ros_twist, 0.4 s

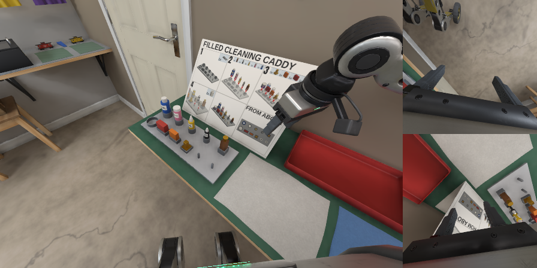R 366 -241 149, 24 7 -97, -30 95 -1, 62. L 273 419 205, 0 0 -100, 0 100 0, 110. Base. Head -5 48. Camera 119 -7 414, 67 -6 -74, -9 -100 0

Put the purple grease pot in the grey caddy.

right_twist: {linear: {x: -0.050, y: -0.202, z: -0.001}, angular: {x: 0.01, y: -0.08, z: -0.68}}
right_gripper: {position: 0.062}
left_twist: {linear: {x: 0.000, y: 0.000, z: 0.000}, angular: {x: 0.00, y: 0.00, z: 0.00}}
left_gripper: {position: 0.110}
cmd_vel: {linear: {x: 0.000, y: 0.000}, angular: {z: 0.000}}
head: {pan: 0.00, tilt: 0.00}
